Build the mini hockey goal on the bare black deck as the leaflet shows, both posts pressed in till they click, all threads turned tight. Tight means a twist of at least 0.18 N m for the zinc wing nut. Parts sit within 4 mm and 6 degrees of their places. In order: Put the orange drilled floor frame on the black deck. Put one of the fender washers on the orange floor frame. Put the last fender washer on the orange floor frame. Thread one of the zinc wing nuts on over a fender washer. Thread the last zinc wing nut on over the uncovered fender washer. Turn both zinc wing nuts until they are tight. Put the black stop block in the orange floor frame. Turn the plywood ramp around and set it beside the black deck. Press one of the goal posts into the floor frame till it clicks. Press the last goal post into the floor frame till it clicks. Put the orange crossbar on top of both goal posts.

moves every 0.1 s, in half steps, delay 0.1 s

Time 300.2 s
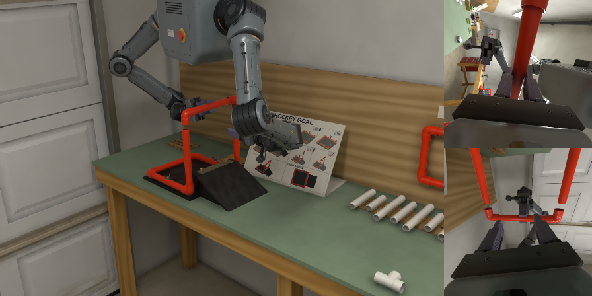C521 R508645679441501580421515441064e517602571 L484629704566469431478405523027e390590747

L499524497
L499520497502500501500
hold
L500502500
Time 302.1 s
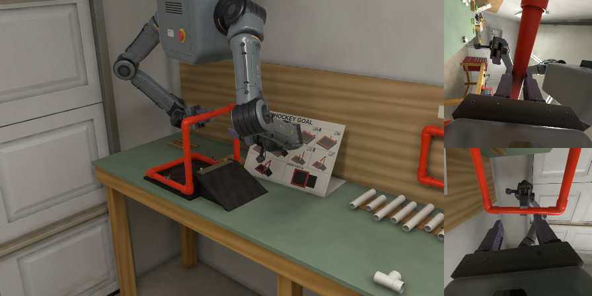C521 R508645679441501581421515441064e517602571 L484638703566470431480404522027e395595749

L500516500
L500510500
hold
hold
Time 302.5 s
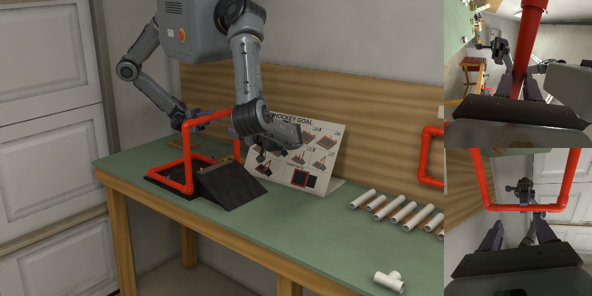C521 R508645680441501581421515441064e517602571 L484641704565469431479405523027e397596751

L502510501503498503524
hold
hold
hold
hold
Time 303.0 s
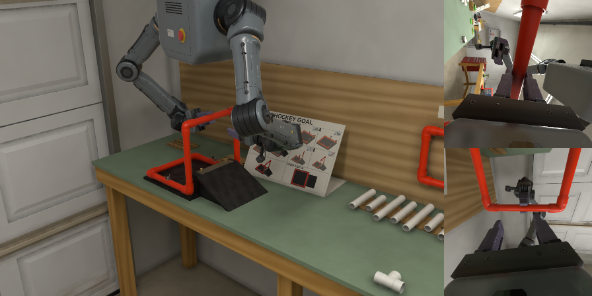C521 R508645679441501580421515441064e517602571 L484641704566469431479405522034e397597751

hold
hold
hold
L500500500
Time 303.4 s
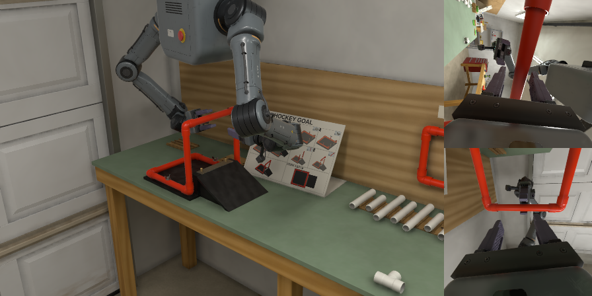C521 R508645679441501581421515441064e517602571 L484642704566471431480404521051e397596750

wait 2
L492502507
L484506517
L473512530e504490539
L461512542e505484555
